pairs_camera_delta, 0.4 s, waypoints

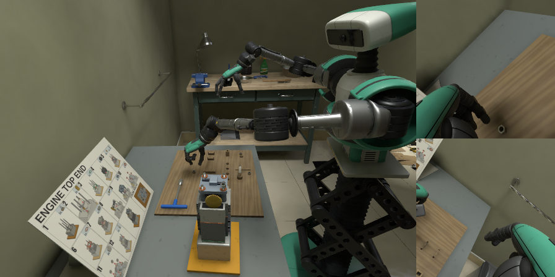R 106 -220 1167, 3 90 43, -100 1 5, 96, tips 15 -13 123, 23 104 125, 6 106 125, -10 40 66, -22 39 59. L -57 108 1086, 5 90 43, 98 4 -20, 13, tips 15 -27 125, 16 -67 125, 6 -44 75, -10 -40 66, -21 -39 59. Base. Camera 646, -4 -90 -44

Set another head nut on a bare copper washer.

R: position x=+0 y=+0 z=-1 thumb thumb_x=+0 thumb_y=+0 thumb_z=+0 index index_x=+0 index_y=+1 index_z=+0 ring ring_x=+0 ring_y=+0 ring_z=+0 little little_x=+1 little_y=+0 little_z=-1 | L: position x=-8 y=+37 z=+23 rotation rx=+0.1 ry=-0.5 rz=-0.1 grip=-1 thumb thumb_x=+0 thumb_y=+0 thumb_z=+0 index index_x=+0 index_y=-1 index_z=+0 middle middle_x=+0 middle_y=+0 middle_z=+0 ring ring_x=+0 ring_y=+0 ring_z=+0 little little_x=+0 little_y=+0 little_z=+0 | base forward=+0 left=+0 turn_left=+0.0
